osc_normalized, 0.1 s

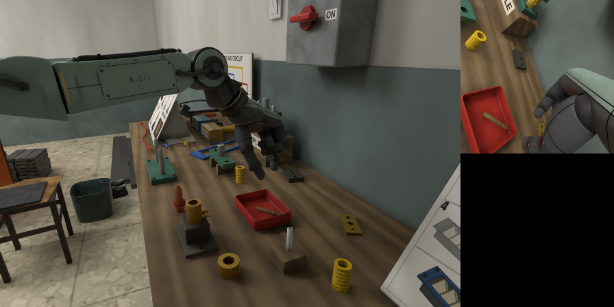R 667 322 142, 26 -23 -94, 68 74 1, 20, tips 19 28 148, 20 84 150, 8 52 85, -13 48 79. Camera 562 -252 396, 4 93 -35, 100 -5 -3

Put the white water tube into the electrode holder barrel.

[0.021, -0.148, 0.002, 0.047, 0.047, -0.047, 0.64, 0.000, 0.000, 0.000, 0.000, 0.000, 0.000, 0.000, 0.001, 0.007, 0.000, 0.000, 0.000]
